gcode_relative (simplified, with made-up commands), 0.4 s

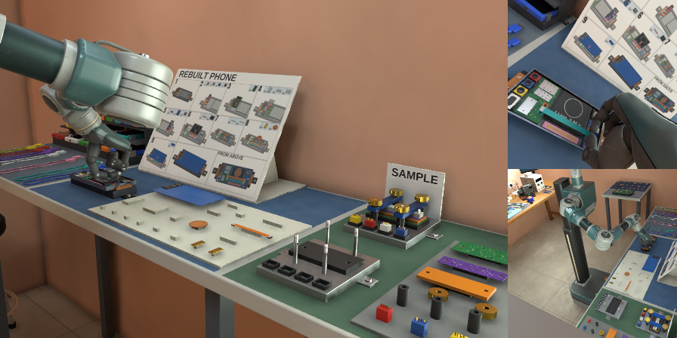R 510 71 34, -7 1 -100, 100 -6 -7, 0, tips 18 36 106, 19 55 108, 6 45 63, -10 42 56, -22 42 51. Base. Camera -48 -876 332, 72 65 -25, 68 -74 1

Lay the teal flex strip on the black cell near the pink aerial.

G91 G1 X0.1 Y-0.5 Z-7.5 A-0.4 B0.4 C-0.6 S0.0
